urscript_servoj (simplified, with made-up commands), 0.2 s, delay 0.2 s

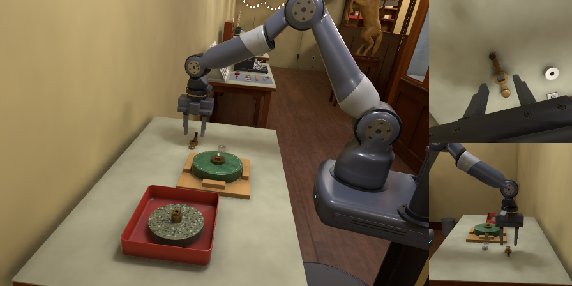R joints 1 47 71 0 62 -102, 592 -8 44, 1 0 -100, -98 -19 -1, 46. Torso joints 481. Base. Camera 277 889 440, 24 -88 -41, -95 -29 8
servoj([0.0174, 0.8126, 1.2314, 0.0044, 1.0886, -1.7800])
rq_move(148)
set_torso([0.481])
set_base([0.000, 0.000, 0.0000])

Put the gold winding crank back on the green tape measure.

servoj([0.0188, 0.8583, 1.2476, 0.0041, 1.0269, -1.7786])
